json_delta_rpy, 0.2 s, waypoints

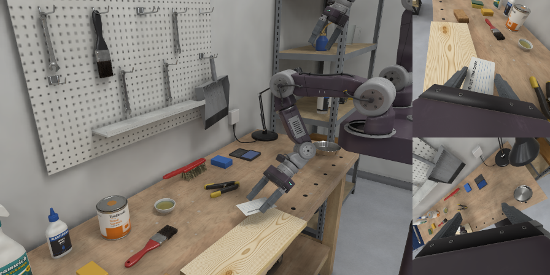R 377 -190 597, 39 17 -91, -29 -91 -30, 110. L 354 373 83, 36 67 -65, 89 -46 1, 75. Camera -130 1231 710, 60 -72 -35, -78 -63 -3

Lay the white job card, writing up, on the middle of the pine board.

{"right": {"position": {"x": 0.0, "y": 0.3, "z": 0.0}, "rotation": {"roll": -0.1, "pitch": 0.1, "yaw": 0.7}}, "left": {"position": {"x": -40.2, "y": 96.5, "z": -9.6}, "rotation": {"roll": -0.1, "pitch": 0.1, "yaw": 17.4}, "grip": 0.64}}
